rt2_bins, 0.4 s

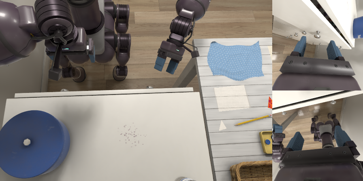R 513 57 314, 0 0 -100, 0 -100 0, 94. L 472 369 108, 77 -35 -53, 6 -78 62, 64. Camera 804 198 848, -31 6 -95, 5 100 5

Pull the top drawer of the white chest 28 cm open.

0 128 128 128 128 128 128 0 132 100 89 108 101 140 81
